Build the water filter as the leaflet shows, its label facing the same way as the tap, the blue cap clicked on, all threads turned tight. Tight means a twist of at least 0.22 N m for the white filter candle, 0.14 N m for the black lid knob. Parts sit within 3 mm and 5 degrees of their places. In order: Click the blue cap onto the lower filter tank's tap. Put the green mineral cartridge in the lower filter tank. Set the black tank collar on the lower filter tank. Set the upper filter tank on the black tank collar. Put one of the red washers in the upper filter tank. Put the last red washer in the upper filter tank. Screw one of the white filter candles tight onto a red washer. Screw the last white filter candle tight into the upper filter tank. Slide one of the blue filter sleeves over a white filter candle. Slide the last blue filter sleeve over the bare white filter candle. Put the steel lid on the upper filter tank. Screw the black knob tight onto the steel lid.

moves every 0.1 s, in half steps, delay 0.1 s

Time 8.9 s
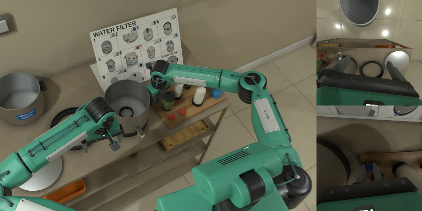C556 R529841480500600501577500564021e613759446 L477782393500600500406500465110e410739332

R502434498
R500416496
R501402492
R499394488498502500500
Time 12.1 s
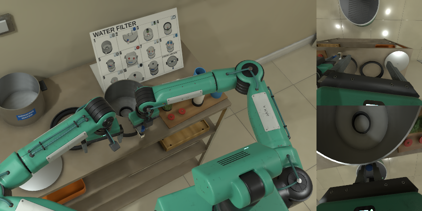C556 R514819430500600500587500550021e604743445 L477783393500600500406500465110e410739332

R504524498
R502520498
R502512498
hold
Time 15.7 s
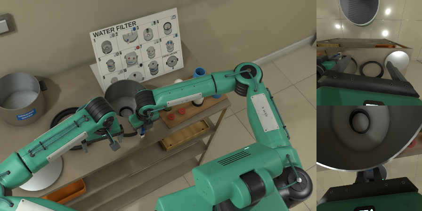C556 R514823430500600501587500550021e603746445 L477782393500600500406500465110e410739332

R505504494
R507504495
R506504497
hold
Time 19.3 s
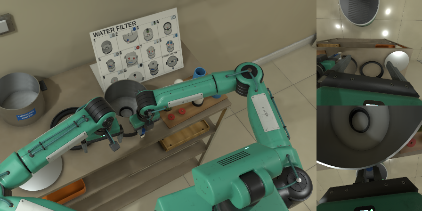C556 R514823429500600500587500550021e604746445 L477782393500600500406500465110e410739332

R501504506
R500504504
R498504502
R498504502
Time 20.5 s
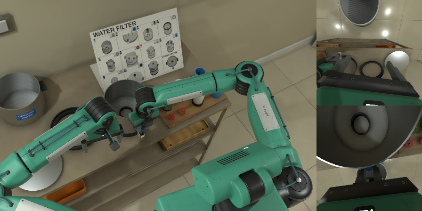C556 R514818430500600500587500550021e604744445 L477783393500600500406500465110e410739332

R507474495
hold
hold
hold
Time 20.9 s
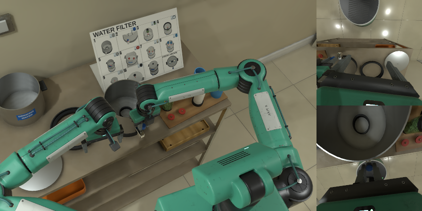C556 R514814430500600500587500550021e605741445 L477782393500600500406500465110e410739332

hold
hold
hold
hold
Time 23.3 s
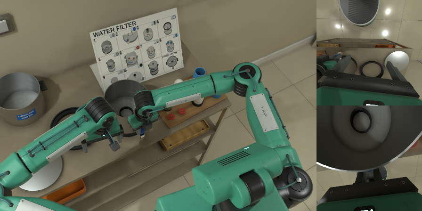C556 R513824429500600500587500550021e603746445 L477782393500600500406500465110e410739332

hold
hold
R502498500500500502510
hold
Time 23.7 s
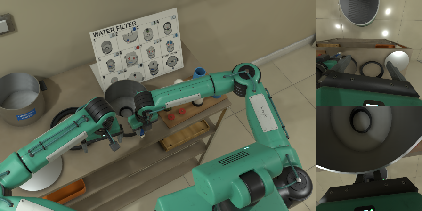C556 R513825429500600500587500550024e603747445 L477783393500600500406500465110e410739332

hold
hold
R502490496
R502476498
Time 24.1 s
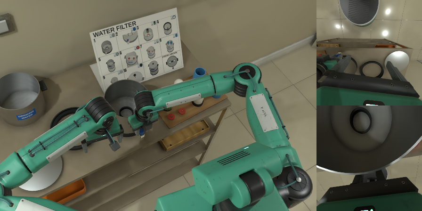C556 R513825429499600500587501550031e603747445 L477783393500600500406500465110e410739332

R502474498500500500470
R504484498
hold
hold
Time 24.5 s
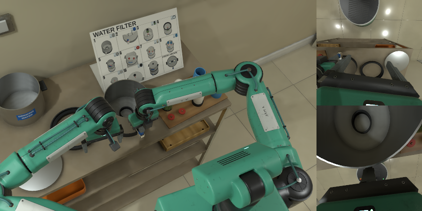C556 R513821429499600500587501550000e603745445 L477782393500600500406500465110e410739332

R502504498
R502510498
R502510498
hold
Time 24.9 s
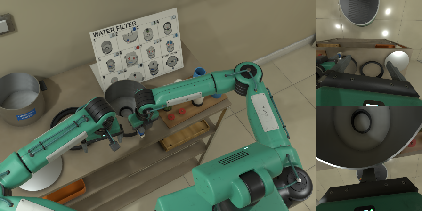C556 R513822429500600500587501550000e603745445 L477782393500600500406500465110e410739332

hold
hold
R502518500
R502528500
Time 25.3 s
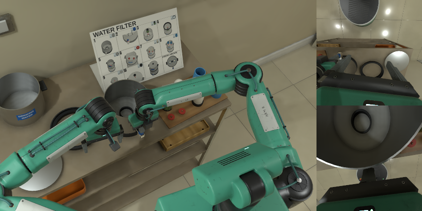C556 R513822429499600500587501550000e603745445 L477783393500600500406500465110e410739332

R502530500
hold
hold
R502510500
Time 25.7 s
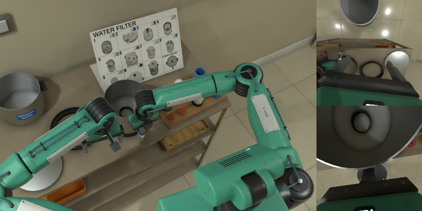C556 R513822429499600500587501550000e603746445 L478782393500600500406500465110e410739332

R502492500
R506462501
R516434504502500500540
R541430514502500500540
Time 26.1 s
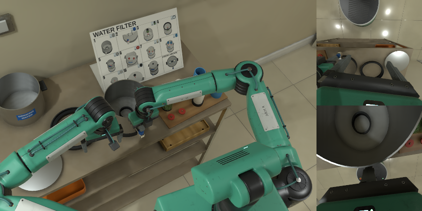C556 R513819430500600500587500550000e604744445 L477783394500600500406500465110e410739332

R563442529500500500540
R575462548498500500539e578476504
R578480564
R571498576500500500500
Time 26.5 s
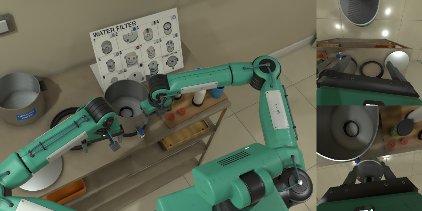C556 R526807438500600500587500550068e616737446 L478782393500600500406500465110e410739332

R560510585
R547522589
R539528590
R531530586
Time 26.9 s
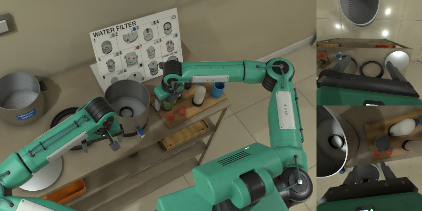C556 R537810456500600500587500550068e629739446 L477782393500600500406500465110e410739332

R526526577
R520518558
R514512538
R508504517
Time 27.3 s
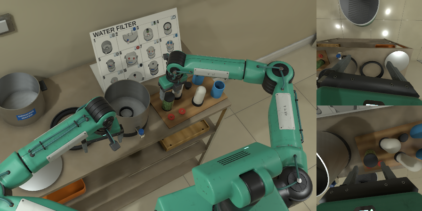C556 R542815471500600500587500550068e631743446 L477782393500600500406500465110e410739332

hold
hold
hold
hold
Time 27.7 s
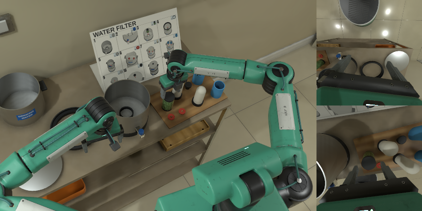C556 R543816473500600500587500550068e632744446 L477782393500600500406500465110e410739332

hold
R498498498
hold
hold
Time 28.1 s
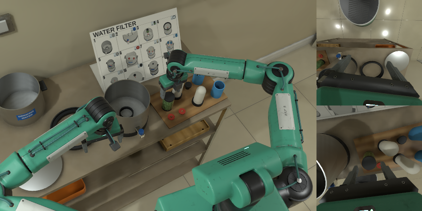C556 R542816473500600500587500550068e631744446 L477782393500600500406500465110e410739332

hold
R502516498
R504532498
R504544498e488518503
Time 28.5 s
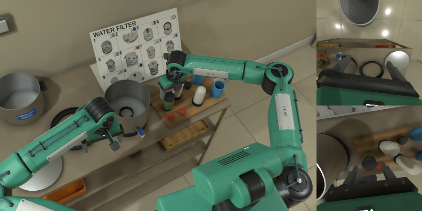C556 R542817473500600500587500550068e631745446 L477782393500600500406500465110e410739332

R502544498
R500534498500500500500
R502522498
hold
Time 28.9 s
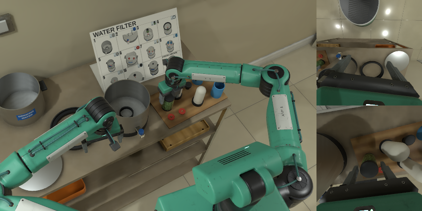C556 R542826473500600500587500550068e630748446 L477783393500600500406500465110e410739332

R502500498
R502498498500500500460
R502498498500500500460
R502498498500500500460
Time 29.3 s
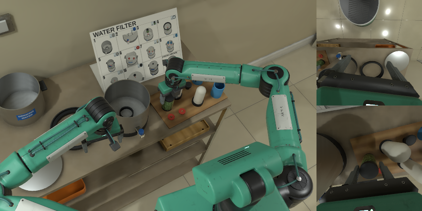C556 R542827473500600500587500550051e630749446 L477782393500600500406500465110e410739332

R502498498500500500490
R502498498500500500490
R502498498500500500490
hold
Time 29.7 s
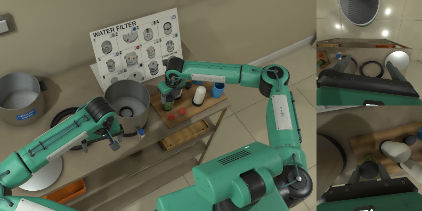C556 R542827473500600500587500550050e630749446 L477782393500600500406500465110e410739332

hold
hold
hold
R500472498
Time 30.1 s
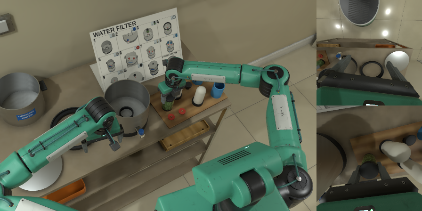C556 R542827473500600500587500550050e630749446 L477782393500600500406500465110e410739332

R498442498
R494410495
R489392493
R477384490
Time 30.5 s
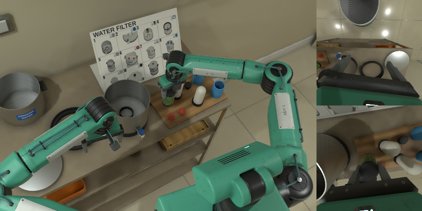C556 R542814472500600500587500550050e630744446 L478783393500600500406500465110e410739332

R465386486
R450396481e452450495
R436406475e436454493
R423416470e425460490
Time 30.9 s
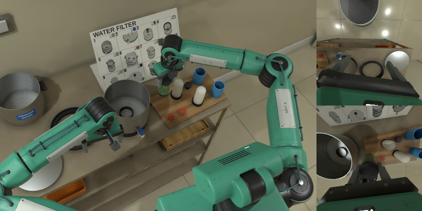C556 R533791469500600500586500550050e625733445 L478783393500600500406500465110e410739332

R415428467e413470489
R405448466e405476484
R399470463
R401502464
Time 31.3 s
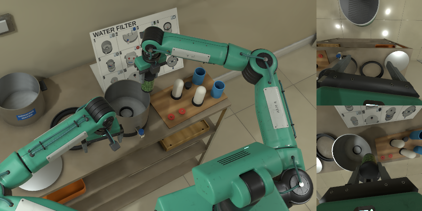C556 R513778463501600500587500550050e608725443 L477782393500600500406500465110e410739332

R411534467
R444568480
R475594491
R498610498
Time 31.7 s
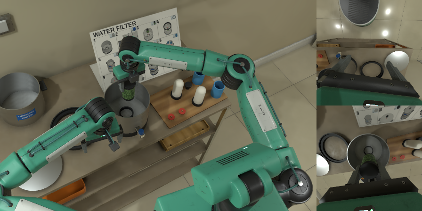C556 R497788457501600500587499550050e590729439 L477783393500600500406500465110e410739332

R504610498
R504588498
R502562498
R502532498
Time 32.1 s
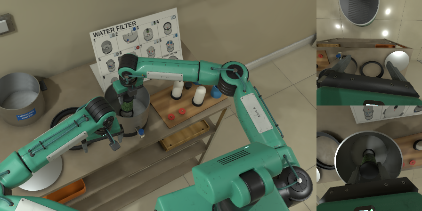C556 R497809457500600500587500550050e589741440 L477783394500600500406500465110e410739332

hold
hold
hold
hold
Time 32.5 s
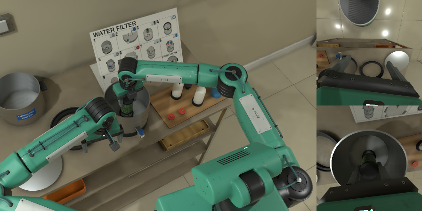C556 R497812457500600500587500550050e588743441 L477782393500600500406500465110e410739332

hold
hold
R504496498
hold
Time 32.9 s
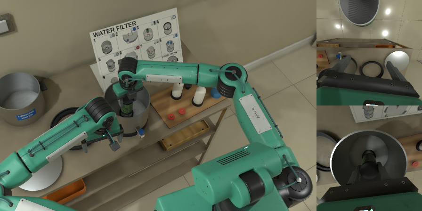C556 R497812457500600500587500550050e588743441 L477783393500600500406500465110e410739332

hold
hold
R502510500
R500524500
